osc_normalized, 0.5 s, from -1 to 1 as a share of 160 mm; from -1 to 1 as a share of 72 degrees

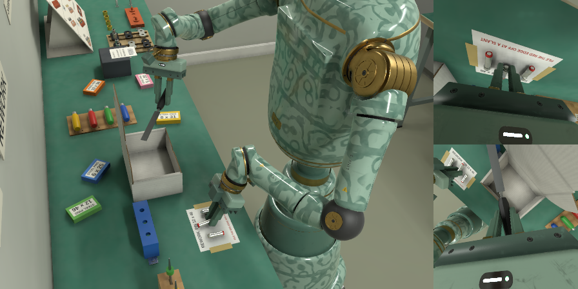R 439 -143 242, 16 26 -95, 85 -52 0, 18. L 371 132 16, 42 5 -90, -10 99 1, 13. Base. Camera 616 898 984, -24 -72 -65, -96 29 3

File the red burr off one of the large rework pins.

[0.000, -0.002, -0.002, -0.003, 0.002, 0.000, 1.00, 0.005, -0.019, 0.225, 0.009, -0.003, -0.028, 1.00, 0.000, 0.000, 0.000]
